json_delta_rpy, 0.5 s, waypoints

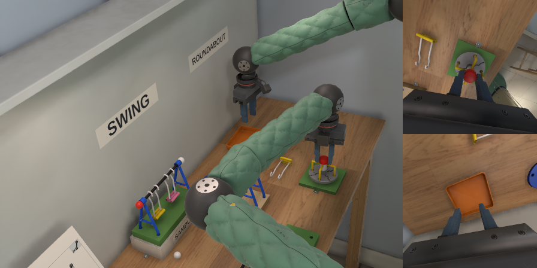R 846 -477 116, 0 0 -100, 1 100 0, 42. L 543 -407 84, 0 0 -100, -97 -24 0, 27. Base. Camera 115 689 980, 52 -64 -56, -81 -58 -10

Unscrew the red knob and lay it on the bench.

{"right": {"position": {"x": 0.0, "y": -0.4, "z": 0.1}}, "left": {"position": {"x": 0.8, "y": -2.0, "z": 0.3}, "rotation": {"roll": -0.4, "pitch": 0.2, "yaw": 18.7}, "grip": 0.16}, "base": {"forward": 0.1, "left": 0.0, "turn_left": 0.0}}
